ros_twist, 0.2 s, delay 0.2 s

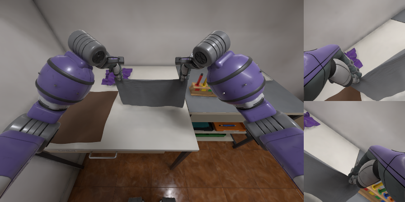R 573 -148 1028, 10 -1 -100, 100 -1 10, 0, tips 15 40 124, 21 51 126, 6 51 125, -12 47 122. L 574 161 1029, 10 0 -100, -100 0 -10, 0, tips 14 -40 125, 25 -49 125, 6 -51 125, -11 -43 56. Base. Head 0 49. Camera 158 0 1328, 66 0 -75, 0 -100 0

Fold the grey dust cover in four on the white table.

right_twist: {linear: {x: 0.000, y: 0.000, z: 0.000}, angular: {x: 0.00, y: 0.00, z: 0.00}}
right_gripper: {position: 0.000}
right_thumb: {thumb_x: 0.000, thumb_y: 0.000, thumb_z: 0.000}
right_index: {index_x: 0.000, index_y: 0.000, index_z: 0.000}
right_middle: {middle_x: 0.000, middle_y: 0.000, middle_z: 0.000}
right_ring: {ring_x: 0.000, ring_y: 0.000, ring_z: 0.000}
left_twist: {linear: {x: 0.000, y: 0.000, z: 0.000}, angular: {x: 0.00, y: 0.00, z: 0.00}}
left_gripper: {position: 0.000}
left_thumb: {thumb_x: 0.000, thumb_y: 0.000, thumb_z: 0.000}
left_index: {index_x: 0.000, index_y: 0.000, index_z: 0.000}
left_middle: {middle_x: 0.000, middle_y: 0.000, middle_z: 0.000}
left_ring: {ring_x: 0.000, ring_y: 0.000, ring_z: 0.000}
cmd_vel: {linear: {x: 0.000, y: 0.000}, angular: {z: 0.00}}
head: {pan: 0.00, tilt: 0.00}
